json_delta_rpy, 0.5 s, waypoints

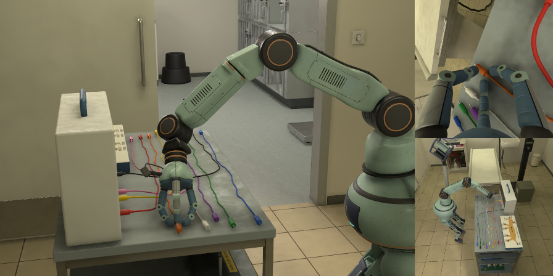R 557 257 22, -6 70 -72, 5 -71 -70, 23, tips 0 -20 147, 17 10 147, -17 10 146. Base. Camera 446 1472 621, 3 -95 -30, -100 -2 -1

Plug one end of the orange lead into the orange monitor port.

{"arm": {"position": {"x": 0.4, "y": 3.8, "z": -7.9}, "grip": 0.10, "thumb": {"thumb_x": 0.0, "thumb_y": 0.7, "thumb_z": -0.1}, "index": {"index_x": -11.2, "index_y": -6.2, "index_z": -1.1}, "middle": {"middle_x": 12.3, "middle_y": -7.1, "middle_z": -1.0}}}
